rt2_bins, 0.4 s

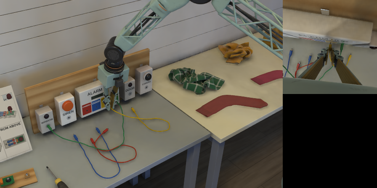R 510 -842 79, 0 -21 -98, -100 0 0, 10. Camera 1257 414 1127, -50 -66 -56, -80 59 1

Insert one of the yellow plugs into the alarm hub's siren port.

0 129 143 128 128 128 129 255
